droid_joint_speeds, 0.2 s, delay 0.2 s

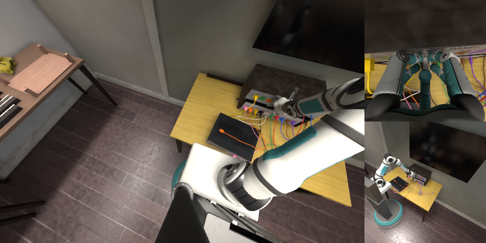R joints 25 29 119 118 14 10, 632 -202 956, 64 -6 -76, -66 -54 -52, 25, tips 0 -21 145, 20 -7 146, 12 15 144, 12 -17 93, -18 -7 143. Torso joints 714. Base. Camera -2 208 1637, 39 16 -91, 37 -93 0

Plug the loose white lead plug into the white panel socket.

[0.05, 0.01, 0.03, -0.05, 0.11, -0.04, 0.84, 0.000, 0.000, 0.000, -0.005, 0.013, -0.002, -0.009, -0.005, 0.010, 0.000, 0.000, 0.000, 0.015, 0.005, 0.010, 0.000, 0.000, 0.000, 0.00]
